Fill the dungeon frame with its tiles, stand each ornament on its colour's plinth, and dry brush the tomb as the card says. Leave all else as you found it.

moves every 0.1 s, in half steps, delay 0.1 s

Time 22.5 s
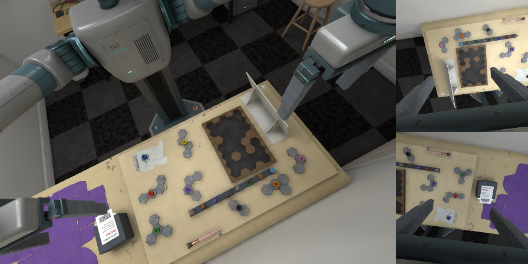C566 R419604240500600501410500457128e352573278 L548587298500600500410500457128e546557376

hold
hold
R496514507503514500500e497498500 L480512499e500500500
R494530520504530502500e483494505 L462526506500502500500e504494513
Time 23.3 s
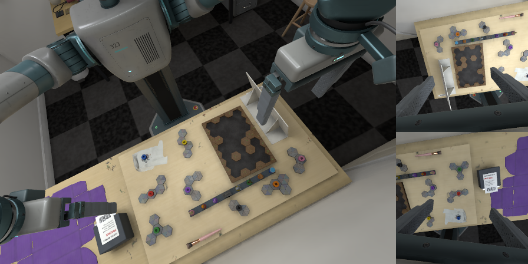C566 R418614246498600505400499491128e347571280 L537596299501600499409501459128e547556380

R481620570515620513500e461532496 L370596507499506501500e506522483
R482620572515622516500e465536495 L370600507499508501500e501524475
R482620574515622519500e470534495 L368598508499508501500e493522466
R481618576515620522500e476534495 L369596513499508501500e489532453
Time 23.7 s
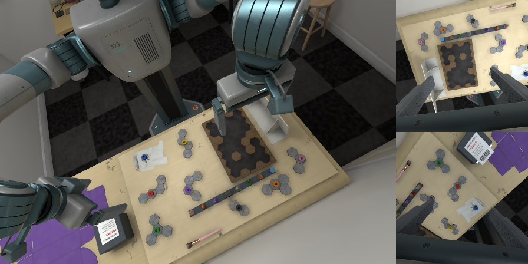C566 R414634258497599514418489556128e339574280 L515613300501600499407501462128e549558379

R482616574513618526500e482536492 L371594511499508501500
R482614572512616527500e485542490 L372594510
R484614570510614531500 L374596509500506503500
R482616572510614534500 L374596509499506501500
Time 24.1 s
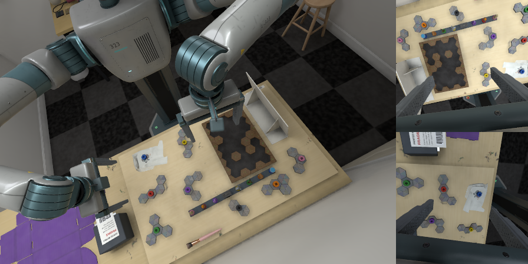C566 R411654270495597524475475594128e334579280 L494629302502600498406501466128e546562371

R482616572510616537500 L372596510499508501500
R482616574510616540500e505532490 L371596511499508501500
R482616574510614543500e512530489 L371596511499508501500
R483614573508612547500e520534487 L372598510499508501500
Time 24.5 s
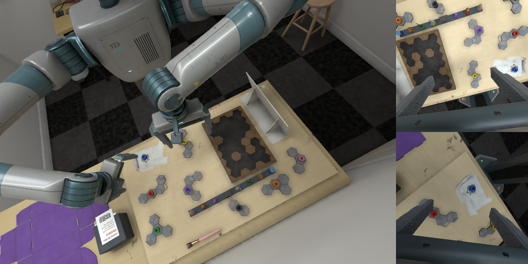C566 R408674282493594534545472585128e333586278 L472646303502600498405501470128e538566359

R485610569507606548500e515556484 L372596510497508503500
R485604566506600547500e515566484 L372598510499508501500
R488594555504582540500e506572486 L372596510499506501500
R490584542503562530460e506568489 L372596510497506500500
